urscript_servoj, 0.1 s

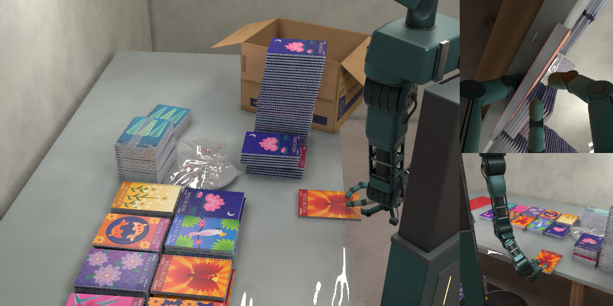R joints 77 6 74 27 -98 -123, 290 -175 17, 66 68 -31, 22 22 95, 33, tips 0 -24 153, 21 12 153, -21 12 153. Torso joints 715. Camera -687 1075 1215, 66 -51 -54, -62 -79 -1
servoj([1.3459, 0.1098, 1.2962, 0.4652, -1.7161, -2.1477])
rq_move(199)
set_thumb([0.000, -0.024, 0.153])
set_index([0.021, 0.012, 0.153])
set_middle([-0.021, 0.012, 0.153])
set_torso([0.715])

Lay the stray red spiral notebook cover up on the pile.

rq_move(215)
set_thumb([0.000, -0.022, 0.152])
set_index([0.016, 0.009, 0.153])
set_middle([-0.016, 0.009, 0.153])
